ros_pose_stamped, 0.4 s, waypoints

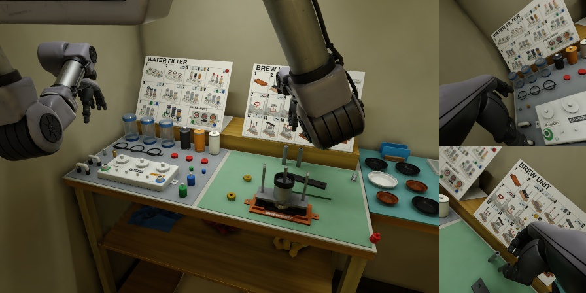R 467 -437 190, 1 1 -100, 99 -13 0, 26, tips 15 26 124, 22 67 125, 5 67 125, -11 40 66, -27 37 59. L 436 224 236, 0 0 -100, -100 0 0, 96, tips 15 12 123, 26 -105 124, 5 -106 125, -16 -106 122, -40 -102 103. Base. Camera -415 -207 569, 88 2 -47, 3 -100 1
right_pose: {position: {x: 0.4670, y: -0.4373, z: 0.1903}, orientation: {x: -0.750, y: -0.661, z: -0.007, w: 0.003}}
right_gripper: {position: 0.0260}
right_thumb: {thumb_x: 0.0149, thumb_y: 0.0263, thumb_z: 0.1242}
right_index: {index_x: 0.0223, index_y: 0.0673, index_z: 0.1253}
right_middle: {middle_x: 0.0050, middle_y: 0.0672, middle_z: 0.1251}
right_ring: {ring_x: -0.0113, ring_y: 0.0400, ring_z: 0.0660}
right_little: {little_x: -0.0270, little_y: 0.0374, little_z: 0.0594}
left_pose: {position: {x: 0.4360, y: 0.2236, z: 0.2357}, orientation: {x: -0.707, y: 0.707, z: 0.001, w: 0.001}}
left_gripper: {position: 0.0960}
left_thumb: {thumb_x: 0.0151, thumb_y: 0.0120, thumb_z: 0.1231}
left_index: {index_x: 0.0259, index_y: -0.1054, index_z: 0.1244}
left_middle: {middle_x: 0.0050, middle_y: -0.1062, middle_z: 0.1253}
left_ring: {ring_x: -0.0161, ring_y: -0.1063, ring_z: 0.1217}
left_little: {little_x: -0.0397, little_y: -0.1020, little_z: 0.1032}
base: {forward: 0.0000, left: 0.0000, turn_left: 0.000}

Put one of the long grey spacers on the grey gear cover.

right_pose: {position: {x: 0.5223, y: -0.4458, z: 0.1403}, orientation: {x: -0.750, y: -0.662, z: -0.019, w: 0.000}}
right_gripper: {position: 0.0265}
right_thumb: {thumb_x: 0.0149, thumb_y: 0.0256, thumb_z: 0.1244}
right_index: {index_x: 0.0220, index_y: 0.0673, index_z: 0.1253}
right_middle: {middle_x: 0.0050, middle_y: 0.0673, middle_z: 0.1250}
right_ring: {ring_x: -0.0113, ring_y: 0.0398, ring_z: 0.0659}
right_little: {little_x: -0.0272, little_y: 0.0373, little_z: 0.0594}
left_pose: {position: {x: 0.4367, y: 0.2236, z: 0.2353}, orientation: {x: -0.707, y: 0.707, z: 0.000, w: 0.000}}
base: {forward: 0.0000, left: -0.0002, turn_left: 0.000}
